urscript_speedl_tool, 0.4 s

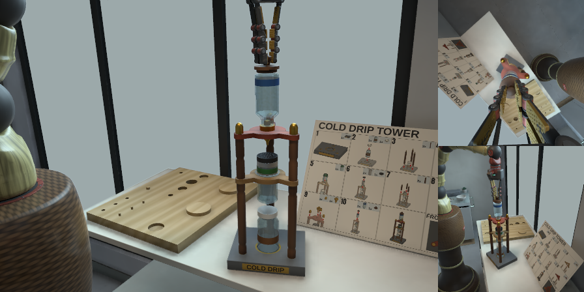R 111 56 904, 0 100 0, -92 0 -40, 19. Base. Camera 1403, -1 29 96, 100 4 0

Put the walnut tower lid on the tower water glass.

speedl(in_tool([0.000, -0.002, 0.026, 0.00, 0.00, 0.00]), a=5)
rq_move(238)
set_base([0.000, 0.000, 0.000])
